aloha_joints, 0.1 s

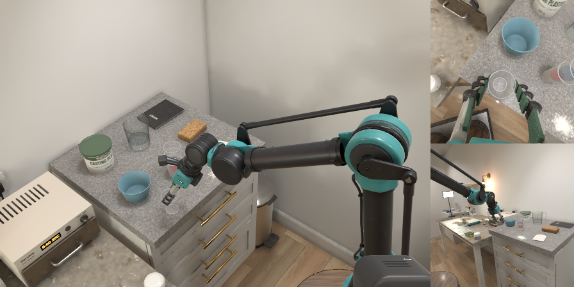R joints -53 12 120 7 62 166, 579 498 82, 20 44 -87, 91 -41 0, 57. Camera -358 395 1093, 75 -4 -66, -8 -100 -4
[-0.927, 0.202, 2.102, 0.121, 1.077, 2.896, 0.49]

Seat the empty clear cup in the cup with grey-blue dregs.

[-0.908, 0.182, 2.011, 0.132, 1.080, 2.874, 0.49]
